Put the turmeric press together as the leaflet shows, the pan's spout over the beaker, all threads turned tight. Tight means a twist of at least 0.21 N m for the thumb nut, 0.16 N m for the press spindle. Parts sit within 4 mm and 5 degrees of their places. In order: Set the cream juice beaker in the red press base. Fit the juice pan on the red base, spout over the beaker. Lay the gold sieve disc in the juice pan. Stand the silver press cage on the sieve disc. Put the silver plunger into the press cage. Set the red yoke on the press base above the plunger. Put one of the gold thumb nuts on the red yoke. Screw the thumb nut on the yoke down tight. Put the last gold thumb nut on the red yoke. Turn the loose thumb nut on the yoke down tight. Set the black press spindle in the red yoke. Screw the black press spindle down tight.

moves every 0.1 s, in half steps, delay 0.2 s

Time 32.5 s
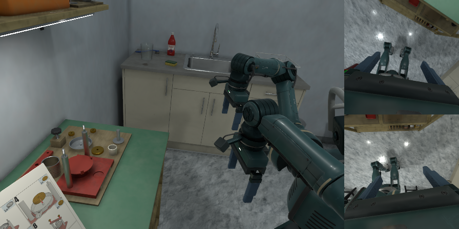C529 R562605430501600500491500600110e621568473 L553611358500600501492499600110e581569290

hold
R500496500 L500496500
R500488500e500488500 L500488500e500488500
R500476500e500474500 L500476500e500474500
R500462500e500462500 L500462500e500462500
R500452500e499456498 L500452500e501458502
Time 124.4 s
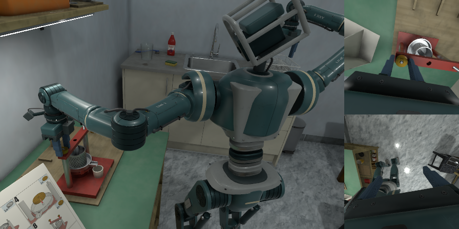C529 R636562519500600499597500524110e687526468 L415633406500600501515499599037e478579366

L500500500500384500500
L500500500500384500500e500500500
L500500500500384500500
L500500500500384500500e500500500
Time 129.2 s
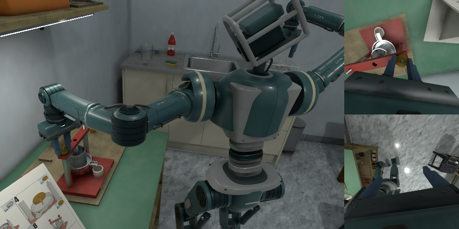C529 R636562519500600499597500524110e687526468 L415633406500600501436501423029e478576366

L500498500500616500500e500506500
L500498500500616500500
L500498500500616500500e502508498
L500498500500616500500
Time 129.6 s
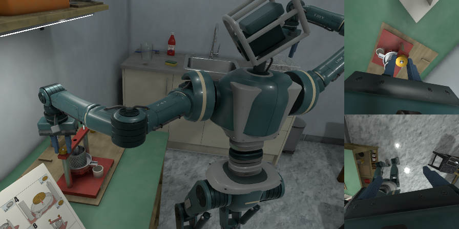C529 R636563519500600499597500524110e687526468 L415633406500600501400500497029e478577366

L500498500500616500500e496506502
L500498500500616500500
L498498500500616500500e500504500
L500498500500614500500
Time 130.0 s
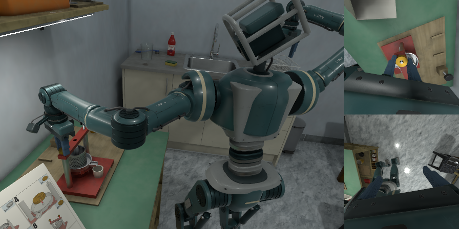C529 R636563519500600499597500524110e687526468 L415633406500600501431500572029e478578366

L498498500500608500500e500504500
L498498500500570500500
hold
L498498500500504500500
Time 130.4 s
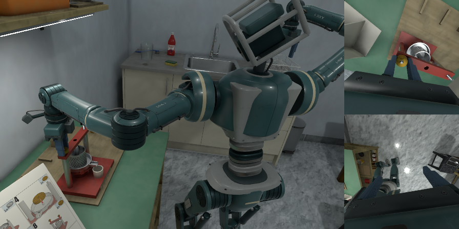C529 R636562519500600499597500524110e687526468 L415633406500600501505499600029e478579366

hold
hold
L500498500500498500510
L498498500500498500508
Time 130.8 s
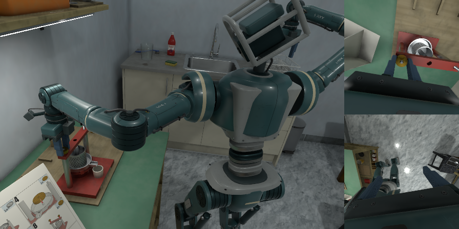C529 R636562519500600499597500524110e687526468 L415633406500600501517499599029e478579366

hold
hold
L502500500500492500500
L502500500500454500500
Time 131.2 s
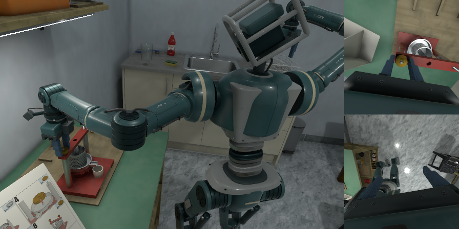C529 R636562519500600499597500524110e687526468 L414633406500600501517499599037e478579366

L500500500500414500500e500498500
L500500500500392500500
L500500500500386500500e500500500
L500500500500384500500
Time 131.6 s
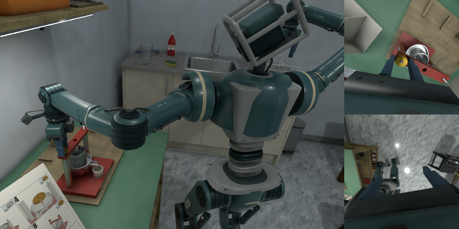C529 R636563519500600499597500524110e687526468 L415633406500600501476499597037e478579366

L500500500500386500500e500500500
L500500500500386500500
L500500500500386500500e500498500
L500500500500386500500
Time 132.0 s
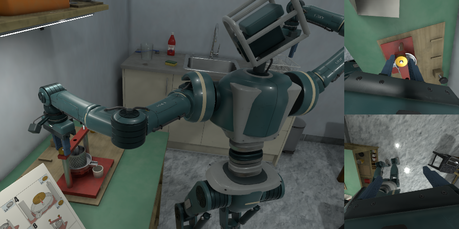C529 R636562519500600499597500524110e686527468 L415632406500600501412500548037e478578366

L500500502500386500500e500498500
L500500500500386500500
L500500500500386500500e500498500
L500500500500386500500
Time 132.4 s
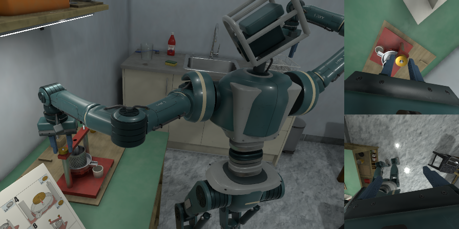C529 R636562519500600499597500524110e687526468 L415632406500600501405501467037e478577366

L500500500500386500500e500498500
L500500500500386500500
L500500500500386500500e500498500
L502500500498386500500
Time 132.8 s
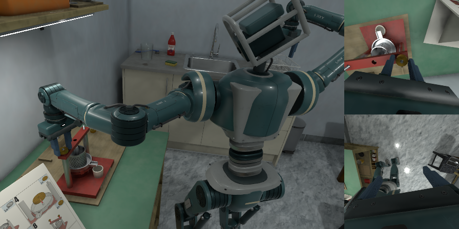C529 R636562519500600499597500524110e687526468 L415632406501600501460501408037e478576366

L500500500498386500500
L500500500500386500500e498494502
L500500500500386500500
L500500500500386500500e504496498
